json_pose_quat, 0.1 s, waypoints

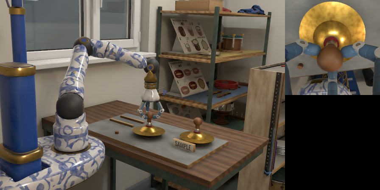R 460 -86 968, 0 0 -100, -65 -76 0, 35, tips 0 -30 133, 21 12 132, -20 12 132. Base. Camera -712 -1019 1433, 75 62 -23, 65 -76 3
{"arm": {"position": [0.460, -0.086, 0.968], "rotation": [0.001, -0.938, 0.347, -0.002], "gripper": 0.035, "thumb": [0.000, -0.030, 0.133], "index": [0.021, 0.012, 0.132], "middle": [-0.020, 0.012, 0.132]}, "base": [0.000, 0.000, 0.000]}

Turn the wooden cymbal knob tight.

{"arm": {"position": [0.459, -0.083, 0.968], "rotation": [0.001, -0.686, 0.728, -0.001], "gripper": 0.021, "thumb": [0.000, -0.025, 0.131], "index": [0.013, 0.008, 0.127], "middle": [-0.012, 0.007, 0.128]}}
